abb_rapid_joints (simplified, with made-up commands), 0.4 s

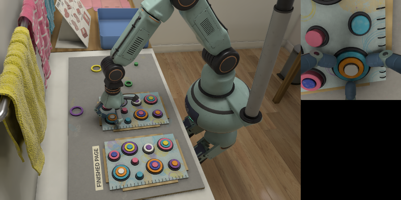R joints -5 24 112 -1 34 -39, 431 38 29, 1 0 -100, 71 70 1, 50, tips 0 -32 134, 29 16 135, -29 16 135. Torso joints 212. Base. Camera 571 775 839, -28 -68 -68, -95 30 9
MoveAbsJ [-4.7,23.9,111.8,-1.2,33.6,-38.9], v10, fine, tool0;
g_MoveTo 49.8;
Set_thumb [0.0,-32.2,134.2];
Set_index [28.9,16.4,135.5];
Set_middle [-29.2,16.2,135.4];
Set_torso [212.0];
Set_base [0.0,0.0,0.0];

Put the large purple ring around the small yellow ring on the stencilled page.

MoveAbsJ [-3.1,23.1,107.4,-0.6,38.8,-40.0], v100, fine, tool0;
g_MoveTo 53.1;
Set_thumb [0.0,-34.1,136.2];
Set_index [30.5,17.7,136.1];
Set_middle [-30.5,17.4,136.7];
Set_base [-0.1,0.1,0.0];
